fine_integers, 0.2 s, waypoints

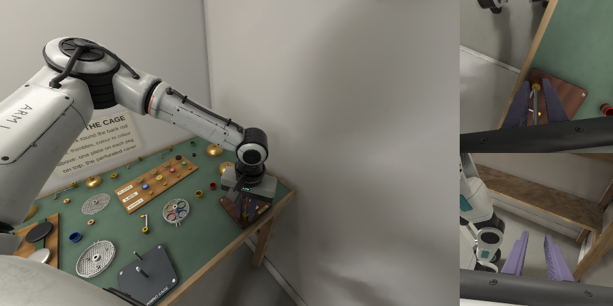R 243 -161 702, 13 88 -46, 99 -14 0, 30. L 412 83 902, 0 0 -100, -3 100 0, 24. Base. Camera 149 31 1361, 72 28 -64, 36 -93 0
24308,-16066,70214,-16782,-14534,-10280,2987,41244,8284,90173,528,-31407,15,2389,0,0,0

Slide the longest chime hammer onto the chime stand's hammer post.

24320,-16088,70236,-16785,-14534,-10277,2988,41247,8273,90163,506,-31453,12,2388,-11,-4,0
